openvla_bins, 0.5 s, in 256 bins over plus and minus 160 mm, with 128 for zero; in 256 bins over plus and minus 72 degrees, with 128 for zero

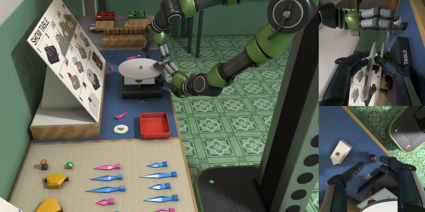R -17 -181 1310, -2 83 56, 82 33 -47, 34, tips 0 -26 145, 12 25 147, -12 25 146. L -4 -138 1183, -67 -56 50, -14 75 65, 10, tips 0 14 145, 12 -13 147, -12 -13 147. Base. Camera 625, 2 -83 -56

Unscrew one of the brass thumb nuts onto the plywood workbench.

128 128 128 128 128 128 68 128 128 128 128 128 128 128 128 128 128 128 128 128 128 128 0 128 128 128 128 130 127 128 130 128 128 128 128
